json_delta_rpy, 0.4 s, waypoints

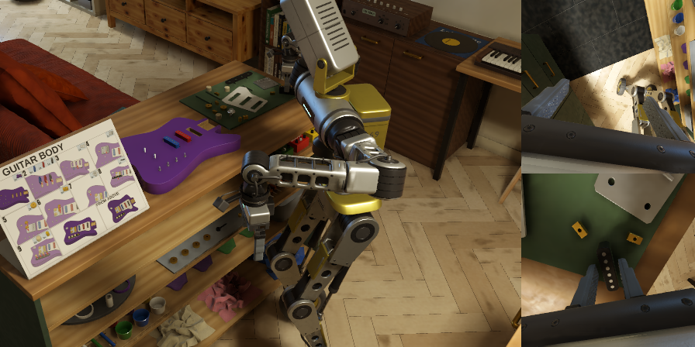R -33 -658 39, 0 0 -100, -40 -92 0, 31. L 379 432 236, 0 0 -100, 0 -100 0, 110. Base. Camera 648 1440 1189, -22 -78 -59, -97 24 4

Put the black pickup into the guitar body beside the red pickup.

{"right": {"position": {"x": -0.4, "y": -0.3, "z": 0.3}, "grip": 0.00}, "left": {"position": {"x": -0.2, "y": 0.2, "z": 0.1}}}
